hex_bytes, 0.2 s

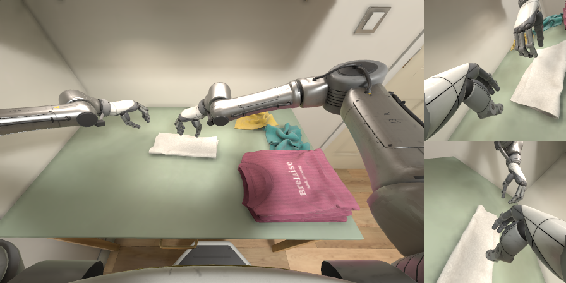R -103 476 461, -10 99 2, -97 -10 22, 53, tips 13 16 135, 24 85 136, 7 85 136, -11 86 132. L -320 455 509, 18 97 18, -66 25 -71, 32, tips 15 -27 134, 25 -74 136, 6 -75 135, -11 -75 132. Base. Head 0 49. Camera 1327, 0 76 66, 100 0 0

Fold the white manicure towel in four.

83D97783484181377B7BF8008008008008008008008008008008008006CD7777EA8597DF767B19800800800800800800800800800800800800800800800800800
